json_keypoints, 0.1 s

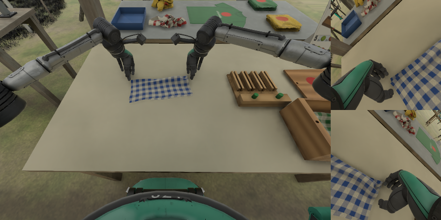R 609 -120 46, -25 -1 -97, 97 3 -25, 41, tips 15 19 124, 21 75 125, 4 75 125, -13 76 122, -27 77 110. L 605 165 43, -27 1 -96, -96 1 27, 41, tips 15 -19 124, 21 -74 125, 4 -75 125, -13 -76 122, -28 -77 109. Base. Head 0 49. Camera 136 0 452, 55 0 -83, 0 -100 0
{"right": {"points": [638.1, -118.4, 162.7, 578.9, -120.6, 54.0, 638.3, -119.0, 38.9], "thumb": [14.6, 18.8, 124.1], "index": [21.0, 75.0, 125.4], "middle": [4.2, 75.2, 125.1], "ring": [-12.7, 75.5, 121.6], "little": [-27.5, 77.4, 109.5]}, "left": {"points": [637.6, 164.7, 158.7, 575.9, 165.5, 51.3, 634.4, 165.0, 34.9], "thumb": [15.0, -19.1, 124.4], "index": [21.2, -74.5, 125.1], "middle": [3.6, -75.2, 125.3], "ring": [-12.5, -75.7, 122.1], "little": [-28.0, -77.3, 109.1]}, "base": [0.0, 0.0, 0.000], "head": [-0.001, 0.849]}

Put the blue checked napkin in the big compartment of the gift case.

{"right": {"points": [624.1, -120.7, 181.2, 570.5, -126.1, 69.1, 635.0, -119.7, 57.3], "thumb": [14.6, 16.4, 124.1], "index": [21.0, 77.3, 125.4], "middle": [4.2, 77.7, 125.1], "ring": [-12.7, 78.0, 121.6], "little": [-27.5, 79.8, 109.5]}, "left": {"points": [628.2, 174.6, 175.4, 571.6, 177.6, 64.8, 635.4, 174.3, 51.3], "thumb": [15.0, -16.7, 124.4], "index": [21.2, -77.1, 125.1], "middle": [3.6, -77.5, 125.2], "ring": [-12.6, -78.1, 122.1], "little": [-28.0, -79.7, 109.1]}}
